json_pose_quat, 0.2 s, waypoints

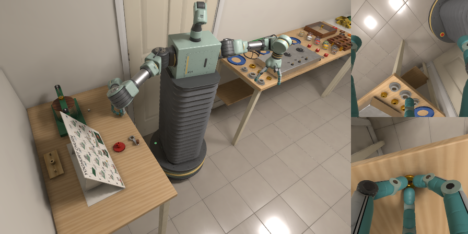R 33 -486 16, 0 0 -100, 85 -53 0, 10, tips 0 -12 144, 13 7 145, -12 6 145. L 241 442 286, 1 0 -100, 0 -100 0, 142, tips 0 82 147, 71 -41 147, -71 -41 147. Base. Camera 1095 -564 1113, -62 28 -73, 34 94 7
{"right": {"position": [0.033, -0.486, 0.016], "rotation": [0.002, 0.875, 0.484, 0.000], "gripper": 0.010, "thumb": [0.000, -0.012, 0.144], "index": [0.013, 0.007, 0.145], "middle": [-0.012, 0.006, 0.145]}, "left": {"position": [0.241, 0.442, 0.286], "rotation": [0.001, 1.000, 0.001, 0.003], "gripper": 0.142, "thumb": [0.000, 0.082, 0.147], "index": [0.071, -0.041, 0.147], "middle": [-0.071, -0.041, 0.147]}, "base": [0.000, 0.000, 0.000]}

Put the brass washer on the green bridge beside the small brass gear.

{"right": {"position": [0.033, -0.486, 0.023], "gripper": 0.000, "thumb": [0.000, -0.008, 0.143], "index": [0.006, 0.003, 0.141], "middle": [-0.005, 0.003, 0.141]}, "left": {"position": [0.241, 0.441, 0.286]}}
